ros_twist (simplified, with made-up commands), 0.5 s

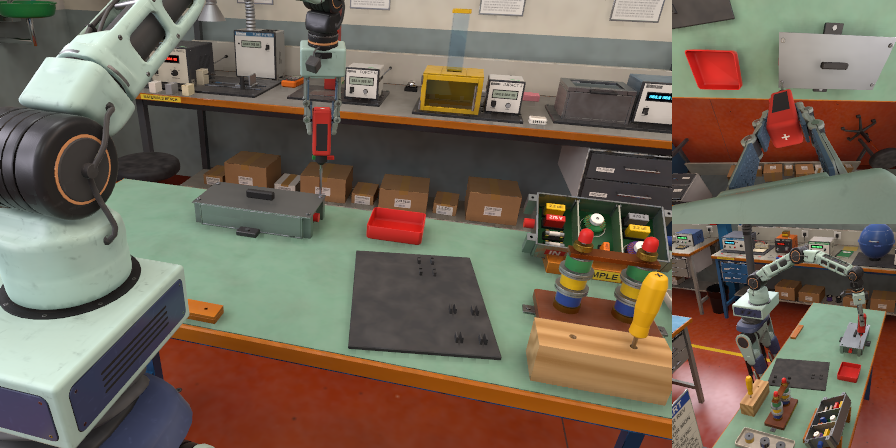R 717 -108 243, 17 5 -98, -30 95 -1, 41. Base. Camera -371 -411 555, 87 21 -45, 25 -97 3

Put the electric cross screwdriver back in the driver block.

twist: {linear: {x: -0.006, y: -0.008, z: 0.054}, angular: {x: 0.01, y: 0.01, z: -0.01}}
gripper: {position: 0.030}
cmd_vel: {linear: {x: 0.000, y: 0.000}, angular: {z: 0.000}}
